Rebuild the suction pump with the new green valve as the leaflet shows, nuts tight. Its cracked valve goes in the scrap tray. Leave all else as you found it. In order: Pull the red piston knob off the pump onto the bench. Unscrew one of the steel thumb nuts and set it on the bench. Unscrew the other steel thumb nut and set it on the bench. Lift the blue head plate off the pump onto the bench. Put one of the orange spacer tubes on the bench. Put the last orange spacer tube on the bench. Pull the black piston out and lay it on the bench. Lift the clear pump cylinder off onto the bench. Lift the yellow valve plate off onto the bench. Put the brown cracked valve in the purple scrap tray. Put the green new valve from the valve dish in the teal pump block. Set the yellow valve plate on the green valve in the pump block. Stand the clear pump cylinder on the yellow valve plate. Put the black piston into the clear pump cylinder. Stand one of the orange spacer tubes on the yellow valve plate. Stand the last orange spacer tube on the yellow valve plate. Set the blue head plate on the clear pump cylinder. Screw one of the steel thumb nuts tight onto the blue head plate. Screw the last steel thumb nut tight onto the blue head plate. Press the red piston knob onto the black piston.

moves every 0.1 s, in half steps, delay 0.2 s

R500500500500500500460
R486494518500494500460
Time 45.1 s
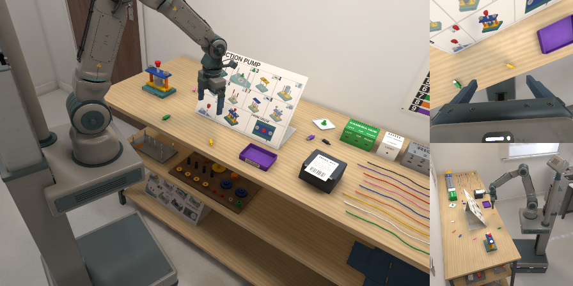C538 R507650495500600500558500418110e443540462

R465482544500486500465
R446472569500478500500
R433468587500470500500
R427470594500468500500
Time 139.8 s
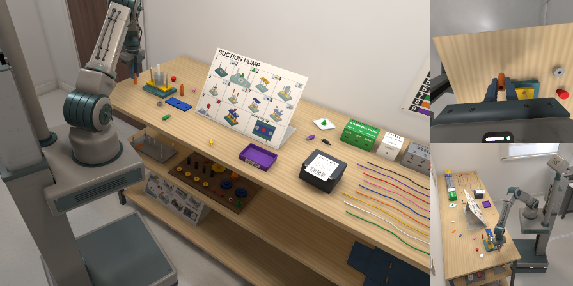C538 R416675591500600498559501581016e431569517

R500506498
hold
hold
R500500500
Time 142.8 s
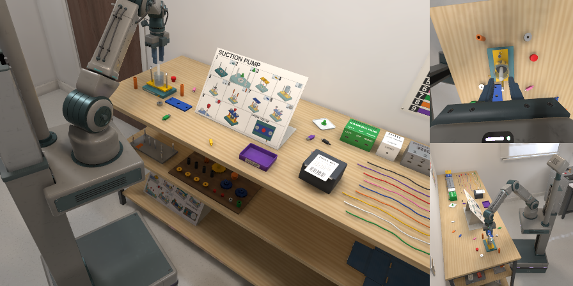C538 R446650587500600499559501581031e442561505

R498546500
R500548500
R502532500
R500518498
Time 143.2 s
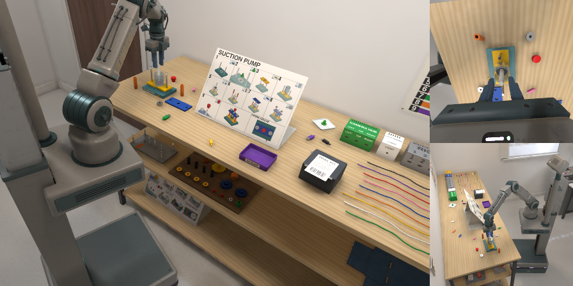C538 R446656587500600499559501581031e443562507

R500510500
hold
hold
R500498500500500500469
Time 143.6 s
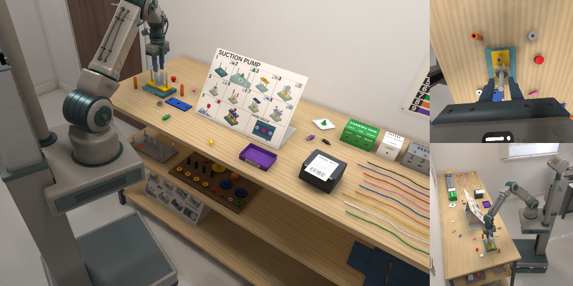C538 R446660587500600499559501581031e443564508

hold
hold
hold
hold
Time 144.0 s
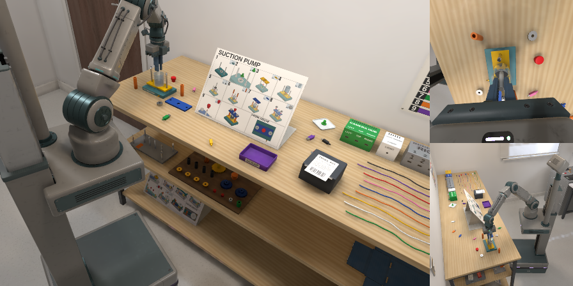C538 R446660587500600499559501581011e443564508

hold
R500478500
R500452498
R500434498
R500426500
R497408504
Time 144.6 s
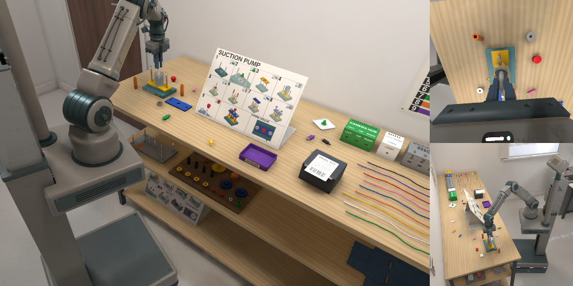C538 R446655587500600499559501581011e443562507

R487398506
R455420522
R427462543
R412516555
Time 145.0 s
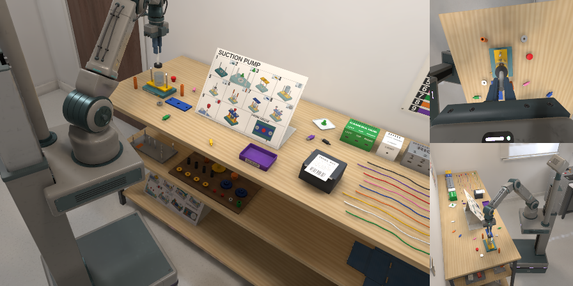C538 R445636588500600499559501581011e440558503

R415556551
R431586540
R447602531
R470614519
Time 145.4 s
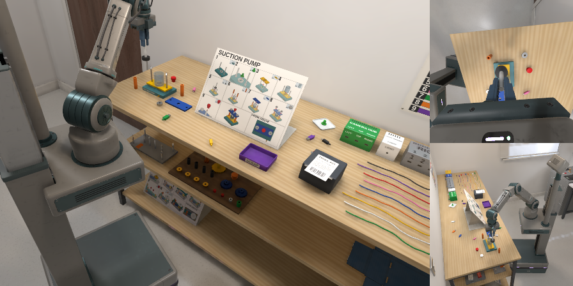C538 R428637598500600498559502581011e433564512

R488614508
R498596502
R500572500
R500544498
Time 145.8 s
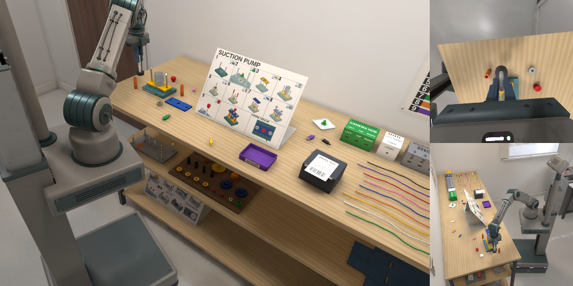C538 R420660603500600498559501581011e431573521

R500520498
R500506500
hold
hold
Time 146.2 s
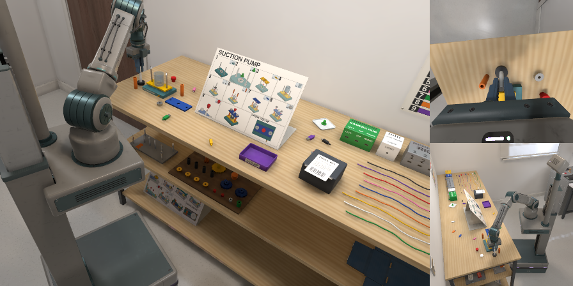C538 R420671603500600499559501581011e431577523

R500502500500500500512
hold
hold
hold
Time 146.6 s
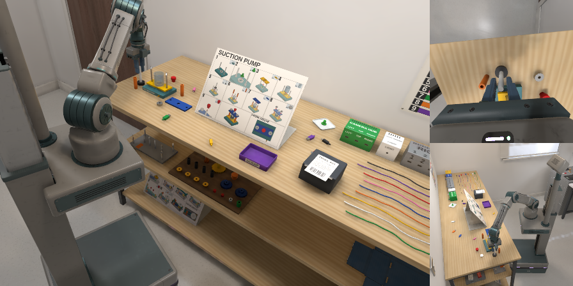C538 R420671603500600499559501581023e431577524

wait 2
R500468498
R500434498
R505402497
R514392492
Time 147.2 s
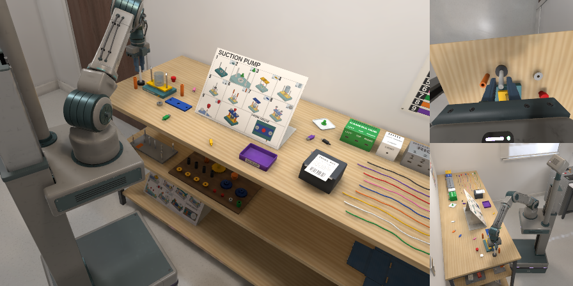C538 R420667603500600499559501581023e431576523

R546422474
R580466452500498502540
R603504440500500502540
R599524441500500500532
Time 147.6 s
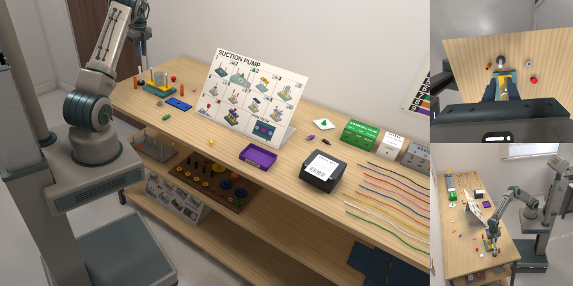C538 R427649599500600499558501581023e432567516

R569532458
R539532477
R518524489
R507514495
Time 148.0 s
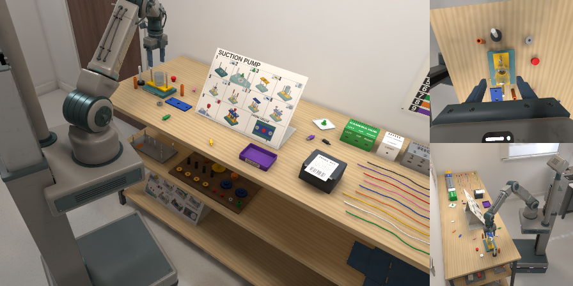C538 R445654588499600499558501581066e442562507

hold
hold
hold
R500500500
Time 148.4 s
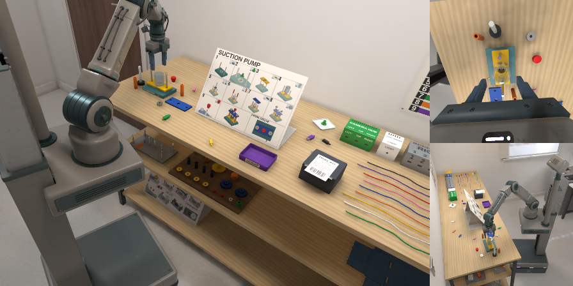C538 R446656587499600499558501581066e443562507

R500506500
R500530500
R500556500
R500560502
R500546500
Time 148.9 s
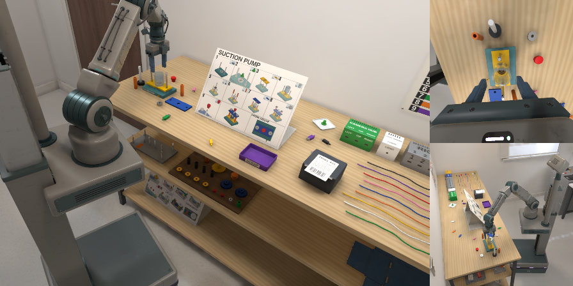C538 R446661587499600499558501581066e443563508

R500528498
R500514500
hold
hold
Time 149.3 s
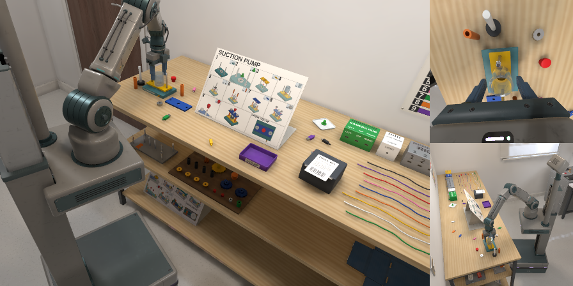C538 R446670587499600499558501581066e445567511

R502498498500500500460
R502500498500500500460
R500500500500500500460
R500500500500500500490
R500500500500500500490
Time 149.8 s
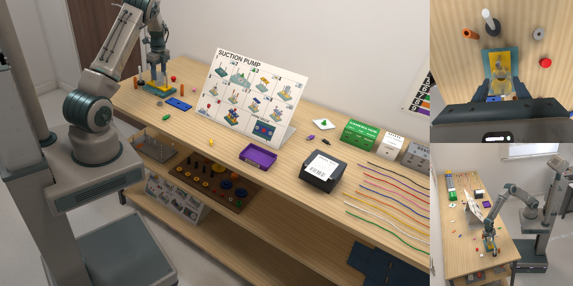C538 R446670587499600499558501581049e445567511

R500500500500500500490
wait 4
R500488500
R502472500
R513438507
R529418518
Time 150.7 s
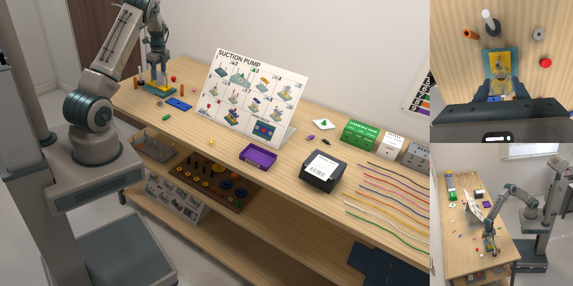C538 R446669587499600499558501581049e445567511

R558462539
R581528556
R592568564
R587574557
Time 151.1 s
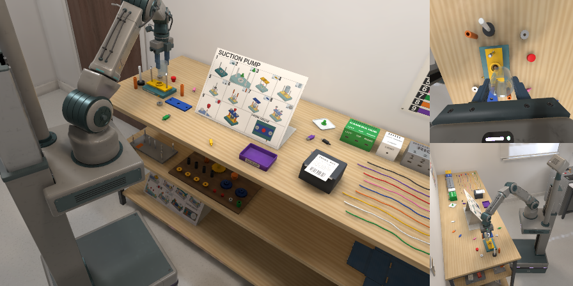C538 R452657591500600499558501581049e446567511

R560574538
R530572522
R511550508
R504524503
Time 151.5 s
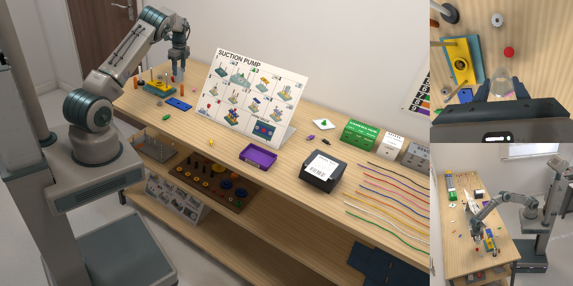C538 R470672603499600498558502581049e453587522

hold
R500502500
hold
hold
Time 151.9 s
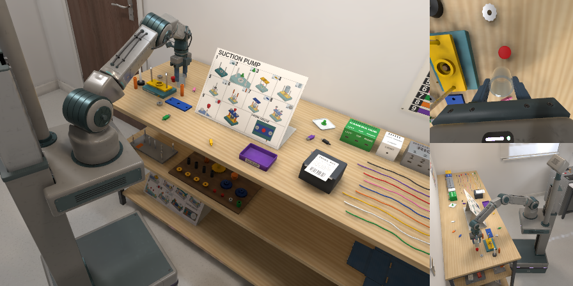C538 R471679604499600499558501581049e454591524

R500502500500500500512
hold
hold
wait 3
R500468500
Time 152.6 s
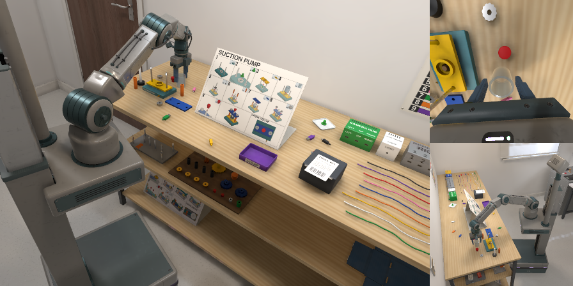C538 R471679604499600499558501581061e454592524

R498434498
R495402495
R486394489
R455414469
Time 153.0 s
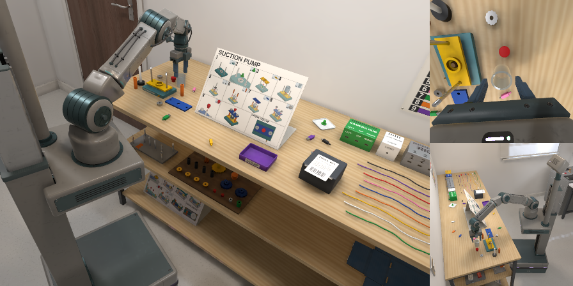C538 R471670604499600499558501581061e453588522

R421446446500500500509
R404470435
R408488436
R434508453
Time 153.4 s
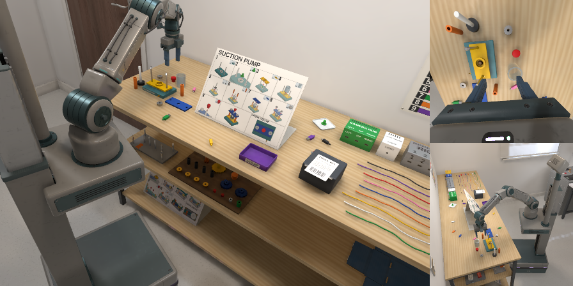C538 R459654596500600499558501581070e449573514

R460518474
R482518488
R494510497
R500504498
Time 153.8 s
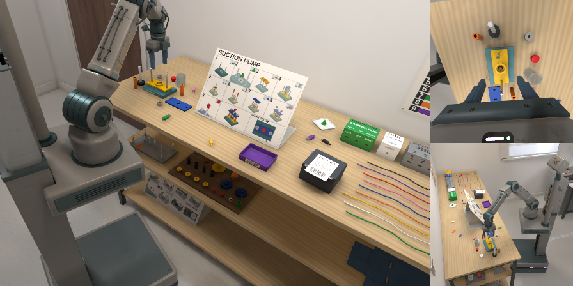C538 R446656587500600499558501581070e443562507

hold
hold
R500500500
R500504500
R500530500
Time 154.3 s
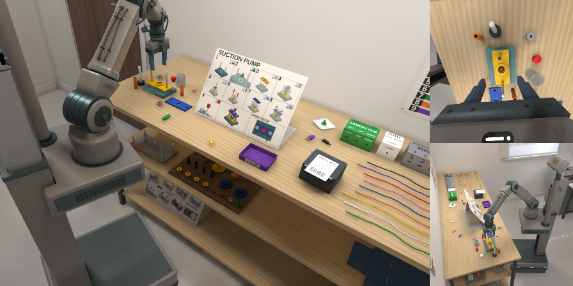C538 R446657587500600499558501581070e443562507

R500562500
R500586502
R502590500
R500576500
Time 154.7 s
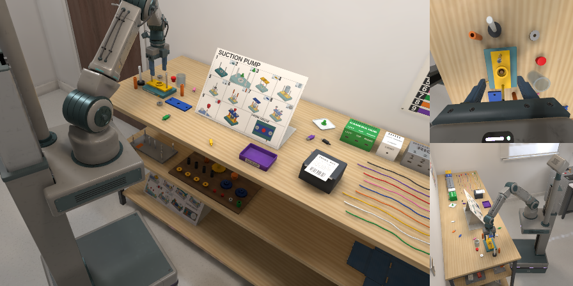C538 R446666587499600499558501581070e444565509

R500552500
R500528500
R500512500
R500506500
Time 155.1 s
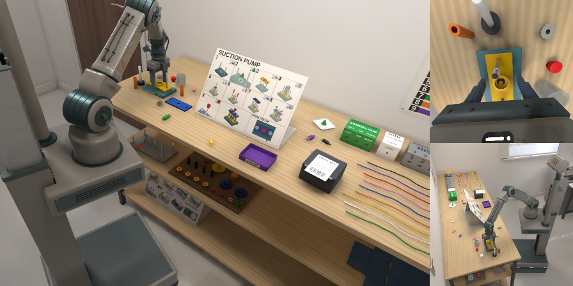C538 R446680587499600499558501581070e445571515

hold
hold
R500498498500500500460
R500498498500500500460
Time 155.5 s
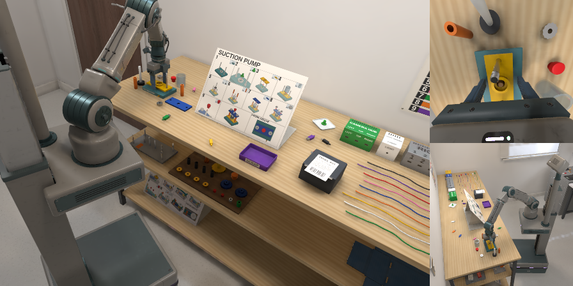C538 R446681587500600499558501581070e445572516

R500498500500500500460
R500500500500502500490
R500500500500502500490
R500500500500500500490
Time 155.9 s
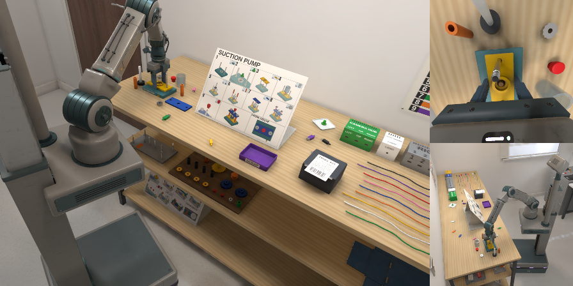C538 R446681587500600499558501581053e445572515

hold
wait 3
R500476500
R500450500
R500432500
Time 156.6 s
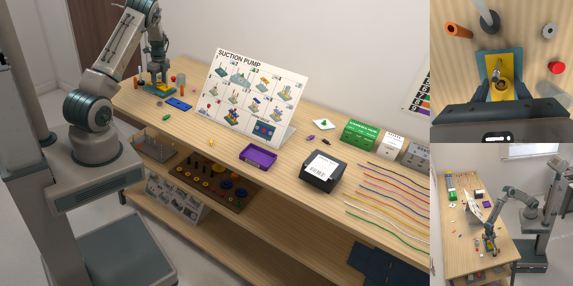C538 R446681587500600499559501581053e445572515

R500426500
R500422500
R500418498
R500406498
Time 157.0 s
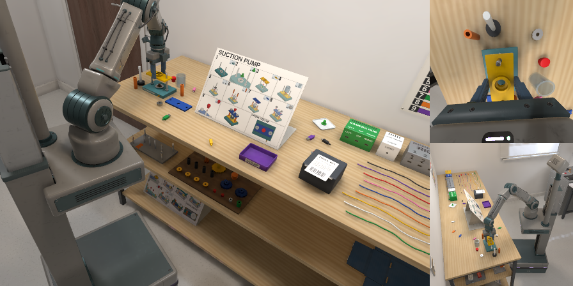C538 R446666587500600499559501581053e444567511

R497404493
R479452470
R461516448
R453564438
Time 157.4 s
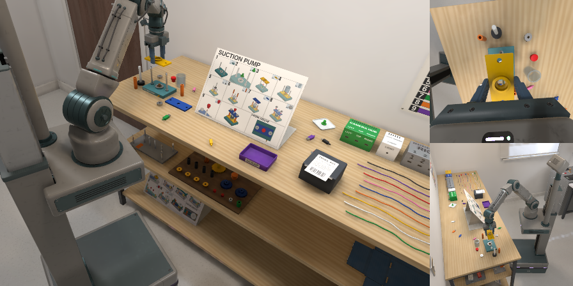C538 R445647586500600499559501581053e442560505

R455582439
R457590439
R456592441
R458594443500502500500
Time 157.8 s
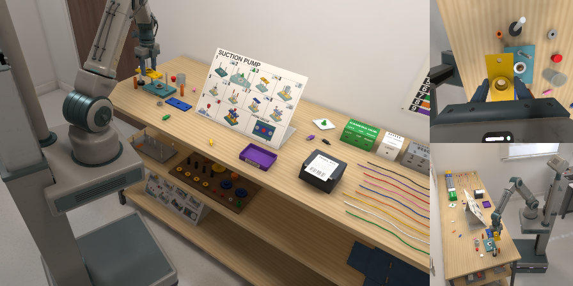C538 R435661573500600499559501581053e439555500

R464592451
R478578467
R488560486
R497538495
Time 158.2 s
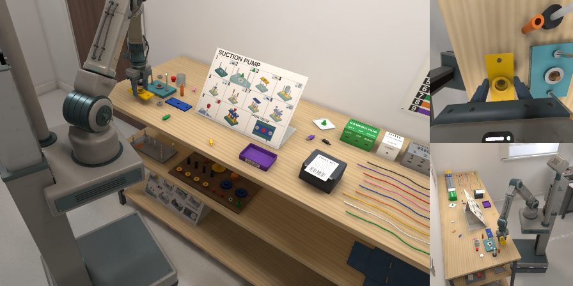C538 R427681562500600499559501581053e436556503

R500518500
R502506500
hold
hold
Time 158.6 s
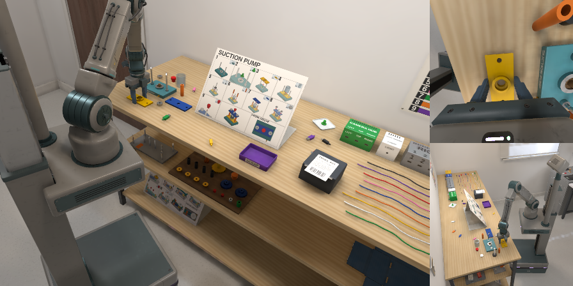C538 R426688561500600500559500581053e436560508

R500500500500500500500
hold
hold
hold
R500500500500500500512
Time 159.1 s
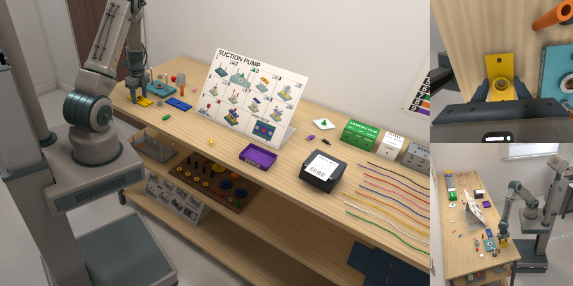C538 R426688561500600500559500581053e435560507

hold
hold
hold
hold
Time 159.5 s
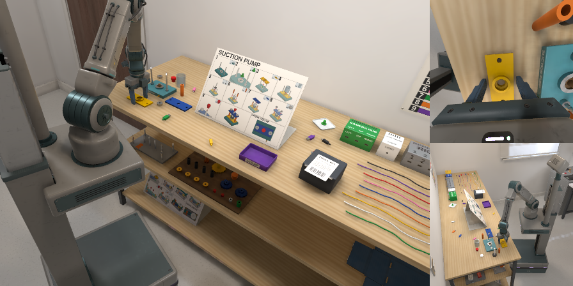C538 R426688561500600500559500581065e435560507

hold
R502470500498500502500
R507440505
R522418526
R537414552500498500463
R550418568
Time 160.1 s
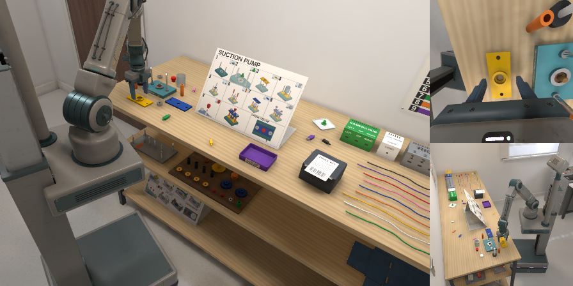C538 R427680562500600499559501581065e436557504

R557424576
R557430578
R555438573
R541464554
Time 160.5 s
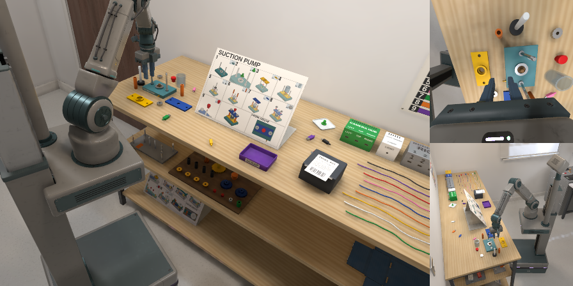C538 R438662577500600499559501581028e440557502

R524492533
R511506516
R505506505
R500504500
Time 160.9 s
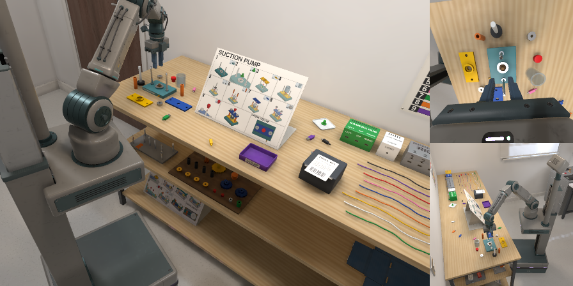C538 R446656587500600498559502581028e443562507

R500502500
R500502500
hold
R500504498
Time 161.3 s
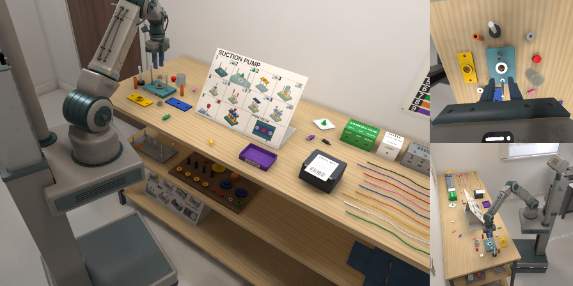C538 R446657587500600499559501581028e443563507

R500530500
R500562500
R500586500
R500590500
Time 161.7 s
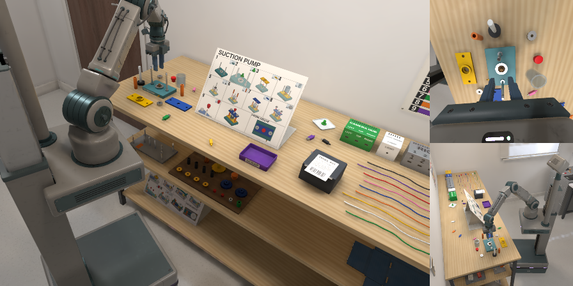C538 R446661587500600499559501581028e443563508

R500574500
R500552500
R500528500
R500514500
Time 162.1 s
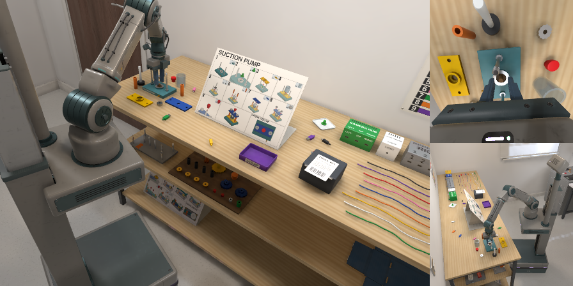C538 R446678587500600498559501581028e445571514

hold
hold
hold
R500500498500500500472
hold
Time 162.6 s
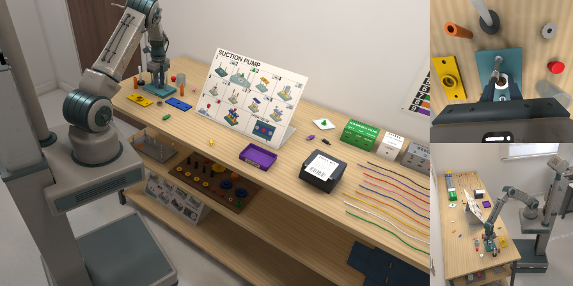C538 R446681587500600499559501581028e446572516

hold
hold
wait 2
R500466500
R500430500
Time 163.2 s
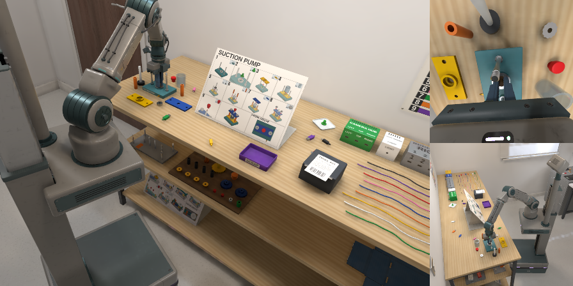C538 R446681587500600499559501581010e446572515

R502400498500502500500
R507388493500506502500
R523392476500510502500
R543408455500512500500
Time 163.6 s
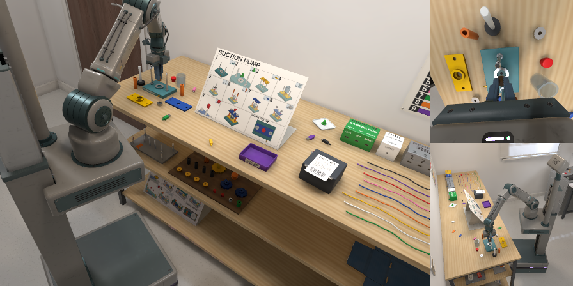C538 R446668587500600499559501581010e444567511

R563440435500516500500
R578474423498518500500
R585502416498516500500
R585514416498514500500
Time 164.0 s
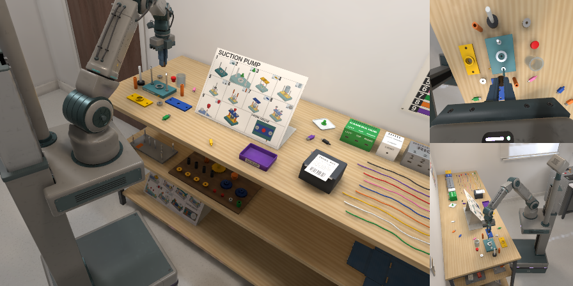C538 R455649578499600500566501575010e445556498

R583518414500512500500
R583520414500512500500
R583520414500512500500
R585520416498512500500
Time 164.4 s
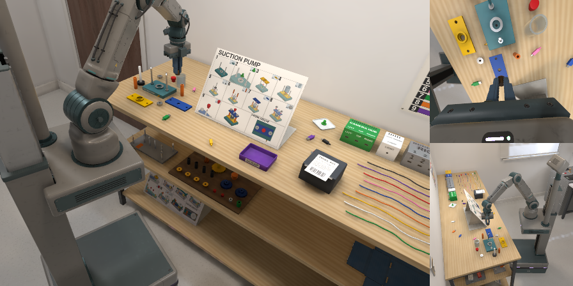C538 R473651560499600499574501567010e449551487

R585520416498512500500
R585520416500512500500
R585518414500512498500
R583518414500512498500
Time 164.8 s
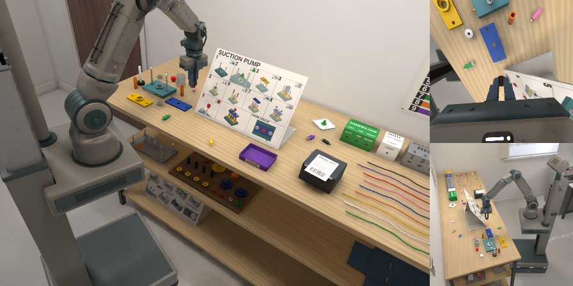C538 R491655542499600499580502560010e454549478

R583520416500512500500
R583520416500512500500
R585520416498512500500
R585518416498512498500
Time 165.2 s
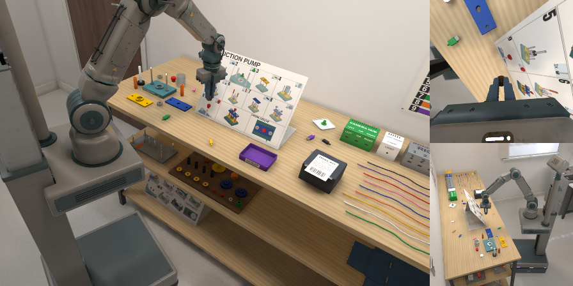C538 R509659523499600499585501553010e460550471

R585520416500512498500
R583518414500512500500
R583520414500512500500
R585520416500512498500
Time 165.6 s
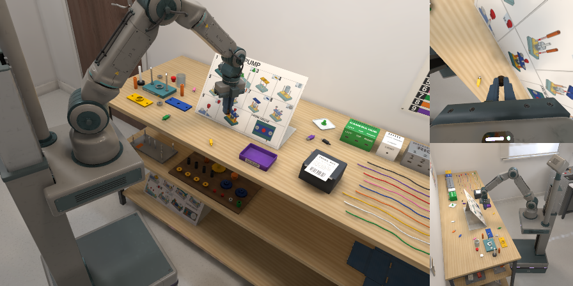C538 R527664505500600499589501545010e469554465

R583520416500514498500
R583518416500514500500
R581518417500512500500
R576520423498512500500
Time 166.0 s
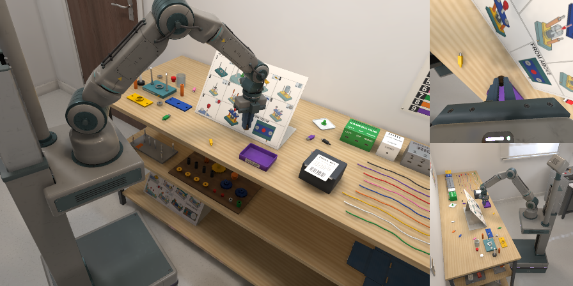C538 R545668486499600499593501536010e478560458

R553524447498508498500
R528526473500504498500
R510520490500502498500
R503512496
